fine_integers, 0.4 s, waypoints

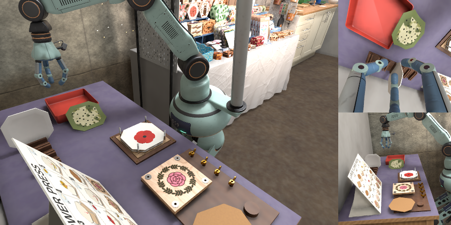R 508 -210 195, 5 7 -100, 3 100 7, 35, tips 0 -25 147, 22 13 146, -22 13 146. Base. Camera 689 650 560, -56 -62 -54, -75 66 1
50827,-21014,19486,449,30902,1136,3508,0,-2548,14654,2232,1256,14648,-2219,1261,14633,0,0,0

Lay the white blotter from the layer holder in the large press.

62374,-13401,18564,-242,30027,-34,3503,0,-2538,14655,2246,1255,14643,-2235,1260,14629,4,-12,-1
